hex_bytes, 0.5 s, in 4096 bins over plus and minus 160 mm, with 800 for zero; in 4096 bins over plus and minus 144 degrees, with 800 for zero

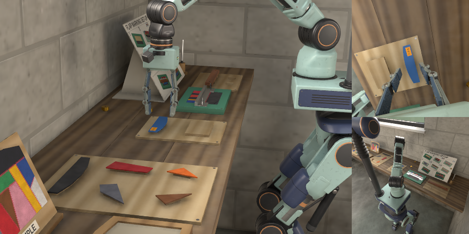R -35 458 1568, 0 100 0, -98 0 19, 60. Base. Camera 525, 1 30 96, 100 -2 0

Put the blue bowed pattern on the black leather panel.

7EF8038CF8027FE801A7C800800800
